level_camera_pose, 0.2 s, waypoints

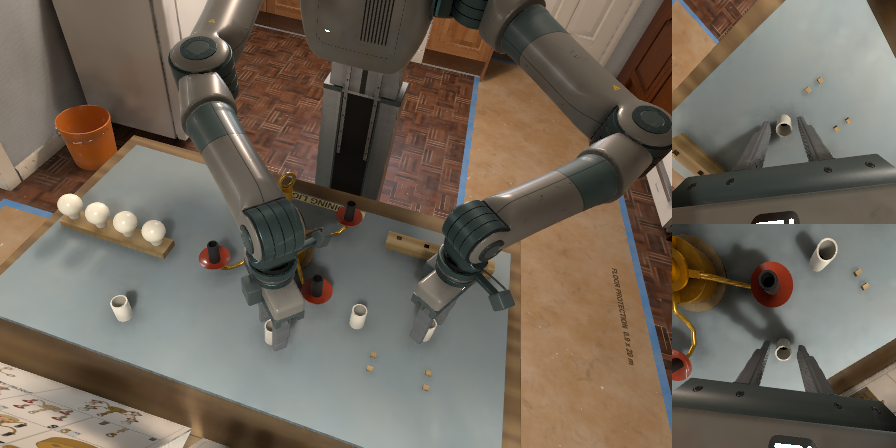R -37 710 399, 0 100 0, 47 0 -88, 50. L 242 711 422, 0 100 0, -74 0 -67, 50. Base. Camera 757, 8 73 68, 99 -10 0
R491678350500600500547500412050 L560678356500600500426500433050 B500500500

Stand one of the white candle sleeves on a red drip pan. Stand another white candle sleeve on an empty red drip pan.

hold
